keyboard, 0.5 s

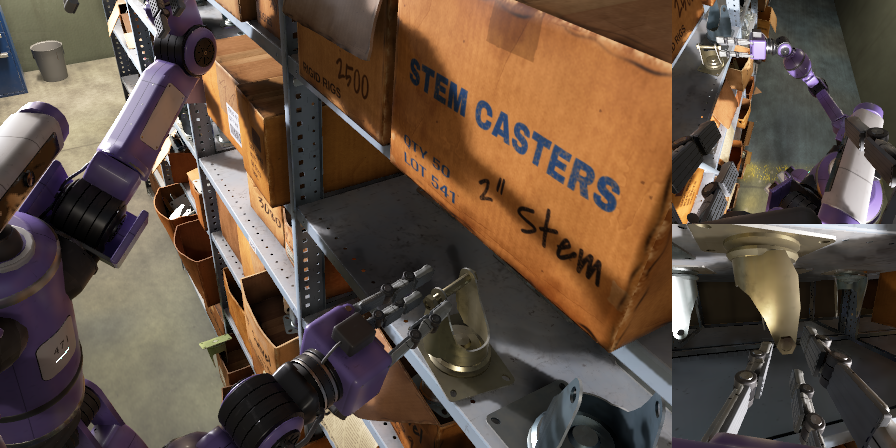R 108 521 525, 75 0 66, -64 -23 73, 28. L -292 264 824, 31 61 -73, -73 -34 -59, 128. Camera 643, 0 60 80, 100 0 0

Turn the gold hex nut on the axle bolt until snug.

R> a8 f5 w9 k46 q2 l43
